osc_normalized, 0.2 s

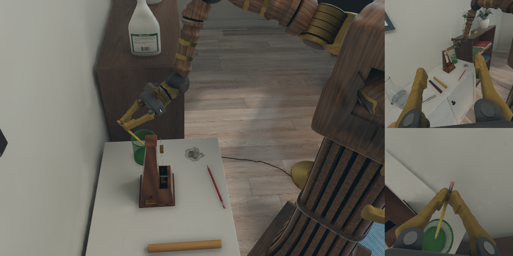R 485 -609 188, 92 -20 -33, -21 -98 1, 5. L 416 41 371, 4 -100 -5, -100 -4 4, 100. Camera 897 -5 837, -56 -46 -68, -65 76 2

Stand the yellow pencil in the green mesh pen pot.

[-0.052, 0.008, -0.138, 0.000, 0.000, 0.000, 0.90, 0.000, 0.000, 0.000, 0.000, 0.000, 0.000, -1.00]
